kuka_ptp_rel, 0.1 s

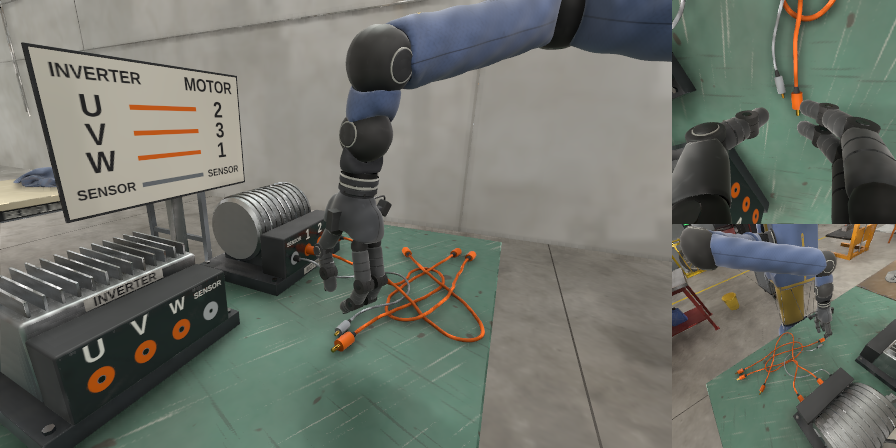R joints 109 30 -111 115 -70 3 0, 715 -78 106, 14 3 -99, -99 10 -13, 38, tips 0 -31 177, 15 30 178, -15 30 178. Torso joints 619. Base. Camera 360 299 389, 67 -68 -30, -71 -70 1

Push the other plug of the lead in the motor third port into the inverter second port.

PTP_REL {A1 0.51, A2 -1.54, A3 -1.87, A4 -0.49, A5 1.41, A6 1.36, A7 -0.84}
GRIP(38.1)
